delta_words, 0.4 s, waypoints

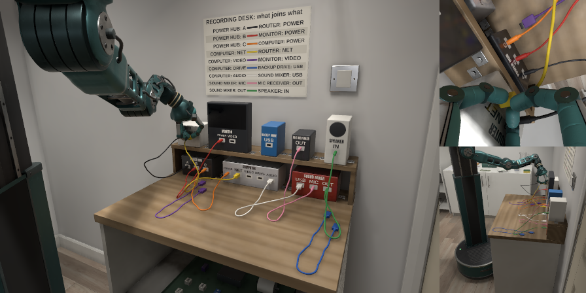R -127 259 1103, 14 95 27, -99 15 -3, 9, tips 0 -15 138, 5 3 131, -15 9 139. Base. Camera 430, -1 26 97, 100 2 0

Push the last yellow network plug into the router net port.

R right 1 near 2 tipaway 0 close 9t500508494i500500501m512493491 B500500500
